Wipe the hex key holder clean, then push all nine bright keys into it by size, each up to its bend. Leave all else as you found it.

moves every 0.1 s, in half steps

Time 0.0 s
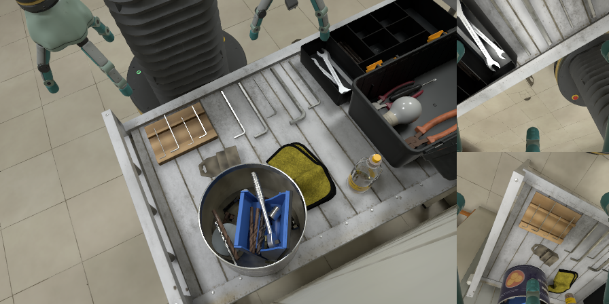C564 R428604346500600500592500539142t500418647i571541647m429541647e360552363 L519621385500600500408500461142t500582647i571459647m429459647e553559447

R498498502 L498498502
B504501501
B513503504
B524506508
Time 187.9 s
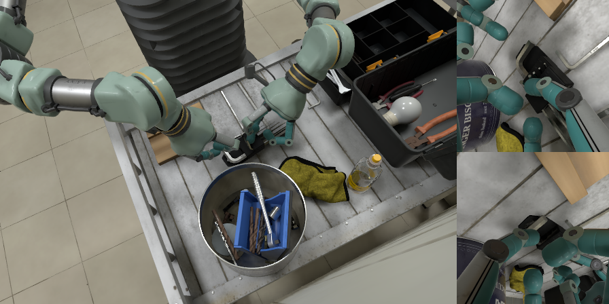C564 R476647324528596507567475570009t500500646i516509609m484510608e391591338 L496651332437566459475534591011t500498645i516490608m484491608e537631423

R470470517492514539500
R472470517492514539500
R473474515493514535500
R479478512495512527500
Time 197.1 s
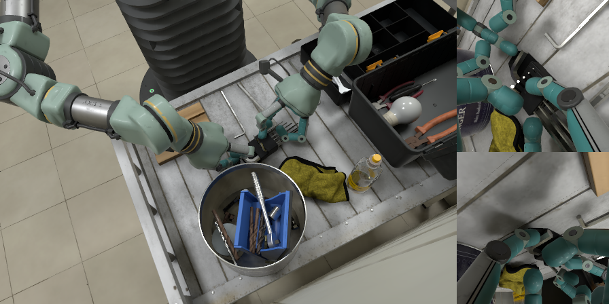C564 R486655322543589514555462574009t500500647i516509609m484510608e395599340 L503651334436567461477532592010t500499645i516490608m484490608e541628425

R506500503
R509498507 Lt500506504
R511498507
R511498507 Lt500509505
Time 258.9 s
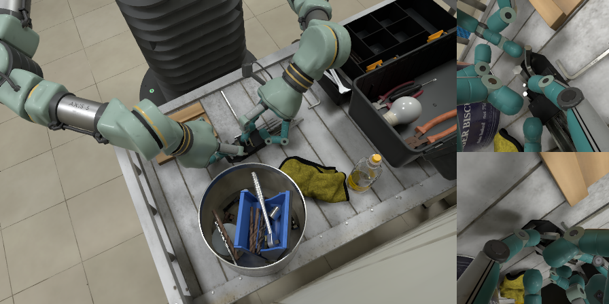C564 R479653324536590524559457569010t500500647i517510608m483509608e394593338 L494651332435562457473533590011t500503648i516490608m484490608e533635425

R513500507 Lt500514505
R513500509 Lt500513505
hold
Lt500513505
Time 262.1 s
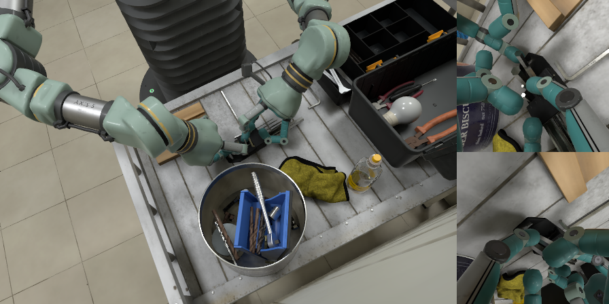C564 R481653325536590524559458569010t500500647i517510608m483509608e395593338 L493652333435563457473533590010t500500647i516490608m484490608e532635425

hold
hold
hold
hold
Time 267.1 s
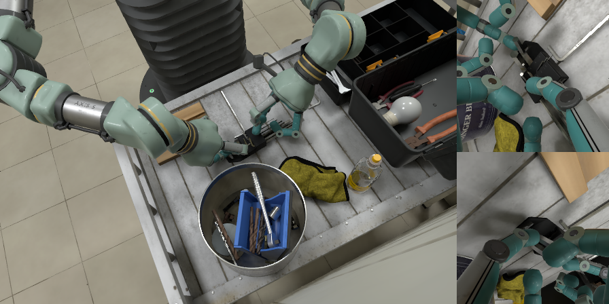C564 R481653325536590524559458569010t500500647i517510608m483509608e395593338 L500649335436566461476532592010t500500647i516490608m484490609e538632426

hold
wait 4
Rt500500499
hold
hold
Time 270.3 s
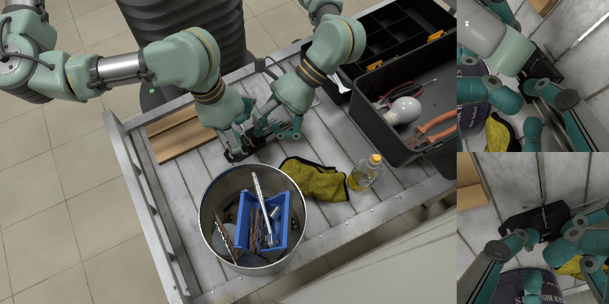C564 R488649332522597493594477475010t500500647i517510608m483509608e405592338 L500651335435564460473529592011t500497645i516490608m484490609e537633426

R500522496 Lt500518508
R503508494
R507500489 Lt500519509
R509498489
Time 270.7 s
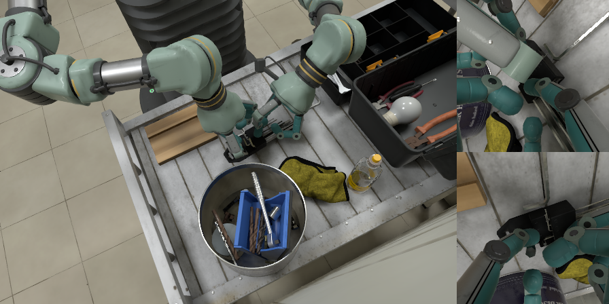C564 R488651331522597493594477475010t500500647i517510608m483509608e405594339 L500651335435564460473530592011t500498646i516490608m484490609e537633426

R507498489 Lt500520509
R507498489500500500500t500501499
R507498491 Lt500520508
R508498495 Lt500521509
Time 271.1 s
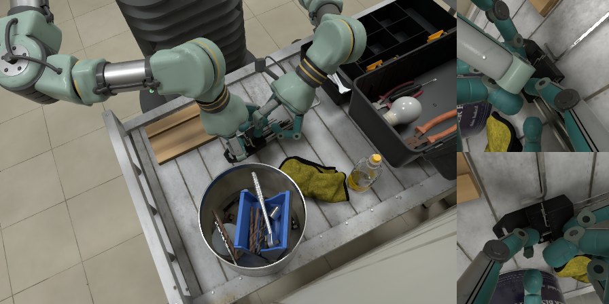C564 R490652330522597493594477475010t500499647i517510608m483509608e407594339 L500651335435564460473530591011t500498646i516490608m484490609e537633426

R508498499500498498500
R510498503502494496500 Lt500522509
R513498505503490494500t500502499
R513498507503490492500
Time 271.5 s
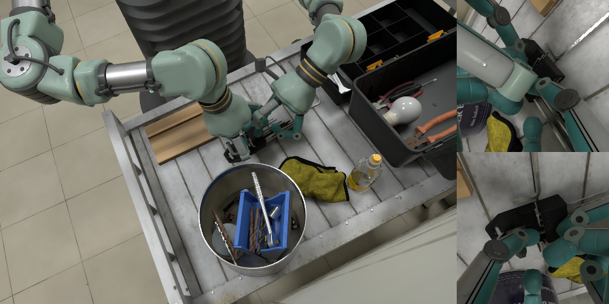C564 R492651330525597495594475478010t500500647i517510608m483509608e407595339 L500651335435564460473530591011t500498646i516490608m484490609e537633426

R509500507501492494500
R507500505501492494500 Lt500522509
Lt500523509
R504498502
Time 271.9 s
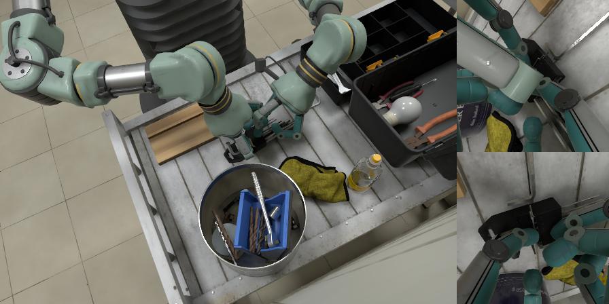C564 R493652331528596497594472482011t500499647i517510608m483509608e407596340 L500651335435564460473530591010t500499646i516490608m484490609e537633426

R502498502
Rt500503499 Lt500524509
Rt500503498
Rt500504498
hold
R500496502 Lt500524509
R496488502t500504498
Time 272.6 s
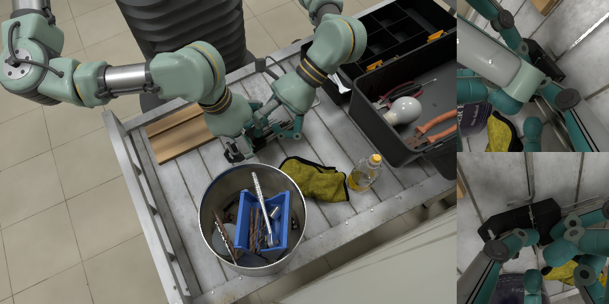C564 R493652331528596497594472482010t500500647i517510608m483509608e407596340 L500651335435564459473530591010t500499646i516490608m484490609e537633426

R492478505
R486462505 L497520506506500497500t500524508
R487454507500496500500
R490460505498484502500
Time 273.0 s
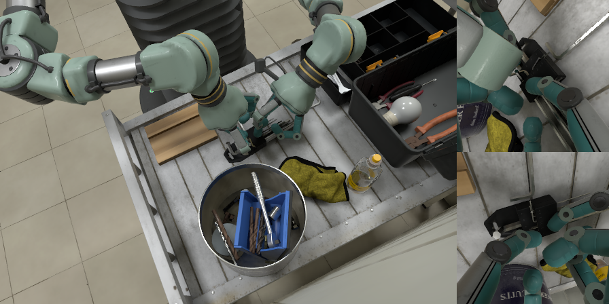C564 R491645332528596497594472483011t500503645i517510608m483509608e405593339 L500651335435565460473530591010t500500646i516490608m484490609e537633426

R496476500497472506500t500498501 Lt500523509
R500490496495464507500 L499520508
R501496492495458507500
R503498492495456507500
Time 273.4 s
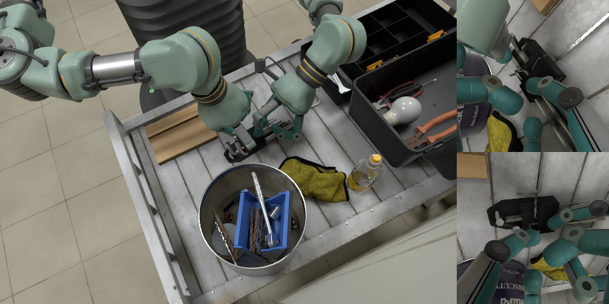C564 R491644331525597500597475505010t500501646i517510608m483509608e406589338 L500651335435565460473530592010t500500646i516490608m484490609e537633426

R503496492495456509500
R503496492495456509500 Lt500522509
R503498492497456508500
R503498492497456506500
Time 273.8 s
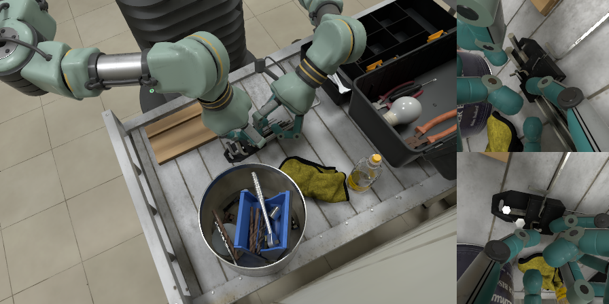C564 R491644329520598504593480532010t500501646i517510608m483509608e410585337 L500651335435565460473530592010t500500646i516490608m484490609e537633426

R503498494495458507500
R503498492495458507500
R503498492495456507500 Lt500521509
R503498492495456507500
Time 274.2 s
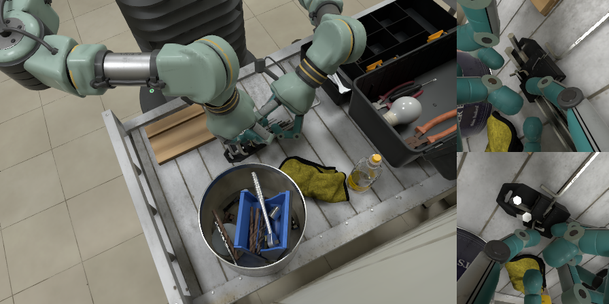C564 R492644328515599506582485556010t500501646i517510608m483509608e414581338 L500651335435565460473530592010t500500646i516490608m484490609e537633426

R503498492495458507500
R507498489495462507500 Lt500521509
R513502489497466506500
R520506484496478504500 Lt500521509
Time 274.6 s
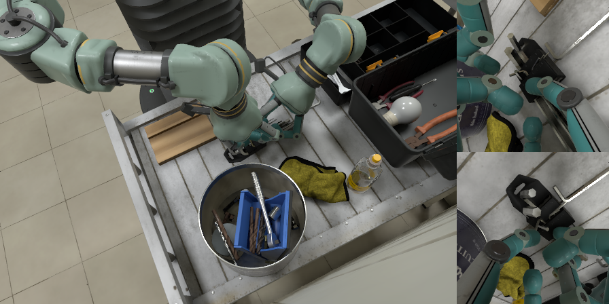C564 R493644326509599506567489573010t500501646i517510608m483509608e419579339 L500651335435565460473530592010t500500646i516490608m484490609e537633426

R524512481
R519522486
R510530495500500500500
R502532500
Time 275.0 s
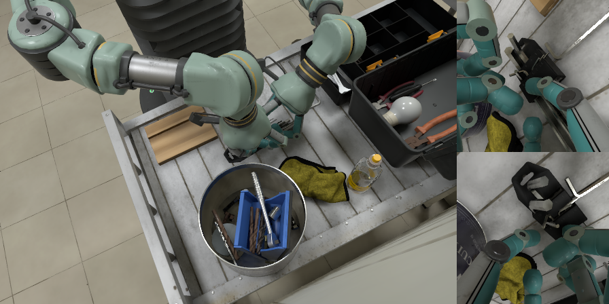C564 R496648324509599505565490575010t500501646i517510608m483509608e424580340 L500651335435565460473530592010t500499646i516490608m484490609e537633426

R498526502
R496516504 Lt500520510
R495504509
R493496511 Lt500521509
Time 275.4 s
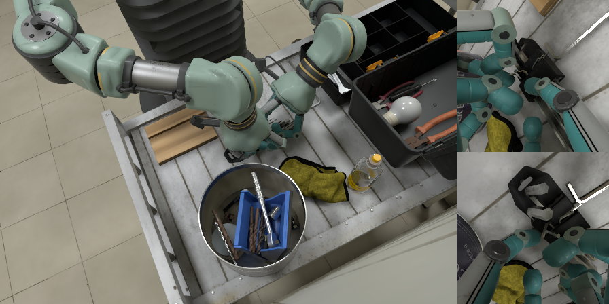C564 R496651325509599505565490575010t500501646i517510608m483509608e424582341 L500651335435565460473530592011t500498647i516490608m484490609e538633426

R493492511 Lt500522509
R493490511 Lt500521508
R491488511
R491490511
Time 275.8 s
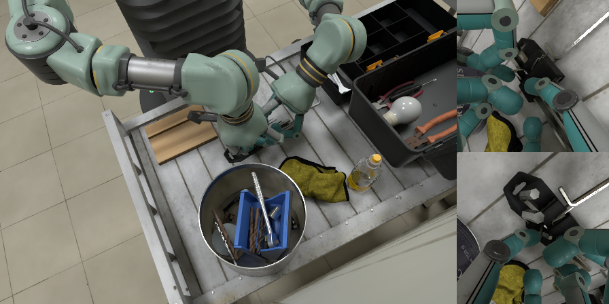C564 R494649326509599505566490575010t500501646i517510608m483509608e422582340 L500651335435565460473530592011t500498647i516490608m484490609e538633426

R491490511 Lt500522508
R491494513 Lt500524509
R493496511
R495498509 Lt500524509
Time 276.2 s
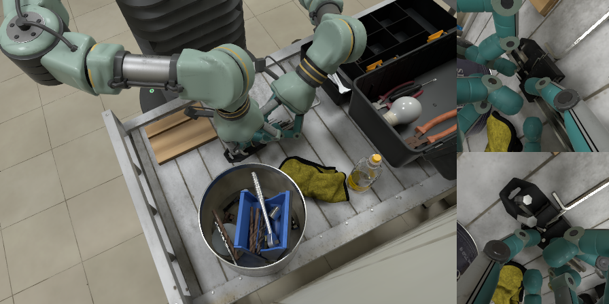C564 R493649328509599505565490575010t500501646i517510608m483509608e420581339 L500651335435565460473530592011t500499646i516490608m484490609e537633426

hold
Lt500525509
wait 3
R500486498 Lt500524508
R500476498
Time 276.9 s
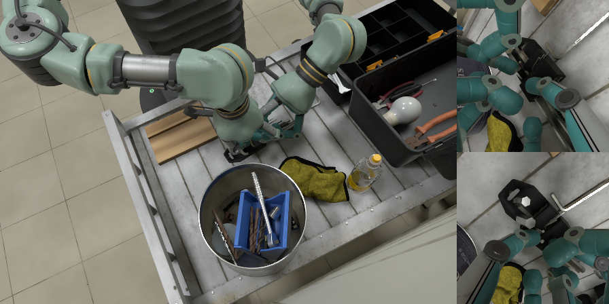C564 R493648328509599505565490575010t500501646i517510608m483509608e419581339 L500651335435565460473530591010t500500646i516490608m484490609e537633426

R498470498500508500500
R494474501502518498500 Lt500523509
R492482503502530498500
R490490505504538496500 Lt500522509
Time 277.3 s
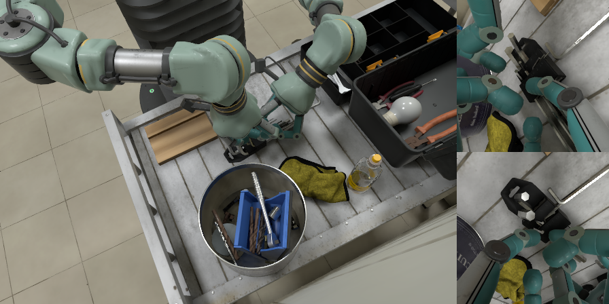C564 R492644328510599505572489569010t500501646i517510608m483509608e418579338 L500651335435565460473530592010t500500646i516490608m484490609e537633426

R491496509504544496500
R489498507504546496500
R489498509504544498500
R489500509504544498500
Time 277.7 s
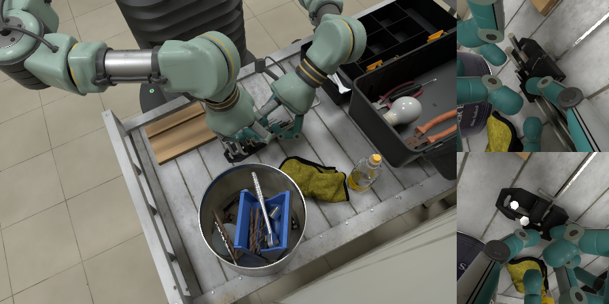C564 R491644329514599504587486547010t500501646i517510608m483509608e413581338 L500651335435565460473530592010t500500646i516490608m484490609e537633426

R489500509504544496500
R491500509504546496500 Lt500521509
R489498509504546496500
R489498509504544498500
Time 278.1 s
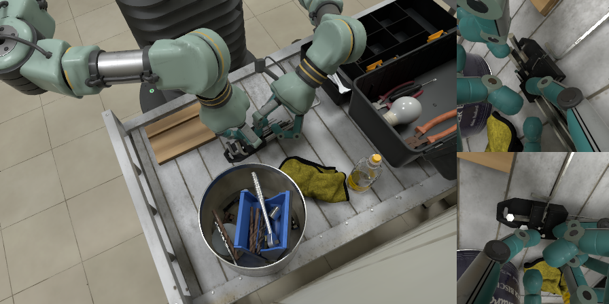C564 R489644331517599502596483521010t500501646i517510608m483509608e409584337 L500651335435565460473530592010t500500646i516490608m484490609e537633426

R489500509504542498500
R491508507504538498500
R495520507502526498500
R498532504502514498500
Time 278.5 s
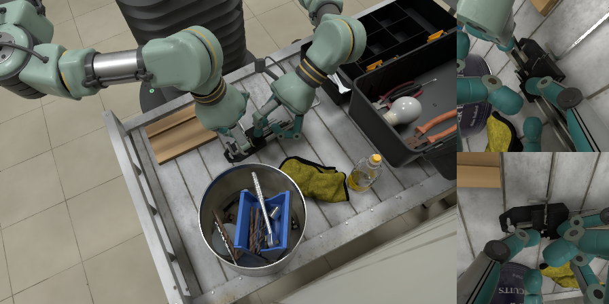C564 R487645332519598500598481497010t500501646i517510608m483509608e407587338 L500651335435565460473530592010t500500646i516490608m484490609e537633426

R498536502
R500532500
R502520496t500499500
R505510491
